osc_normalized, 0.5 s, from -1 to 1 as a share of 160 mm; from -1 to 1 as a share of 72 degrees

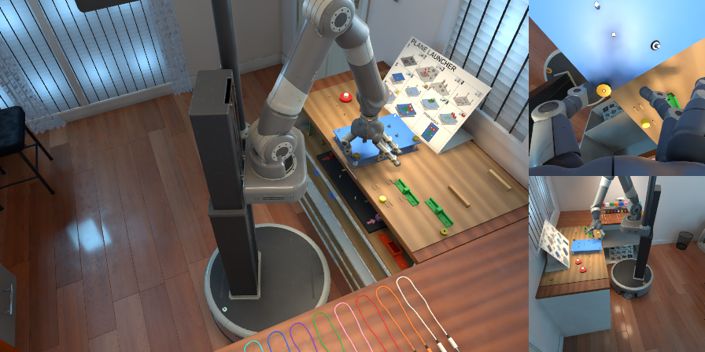R 394 176 880, 3 -1 -100, 95 -30 3, 81, tips 0 -53 176, 30 125 157, 0 51 178, -30 125 157. Base. Camera 85 -848 1955, -5 65 -76, 100 1 -5

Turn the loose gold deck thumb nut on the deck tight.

[-0.043, 0.016, 0.000, 0.004, 0.004, 0.000, 0.17, 0.000, 0.036, -0.042, 0.000, 0.000, 0.000, 0.000, -0.045, -0.056, 0.000, 0.000, 0.000, 0.000, 0.000, 0.000]
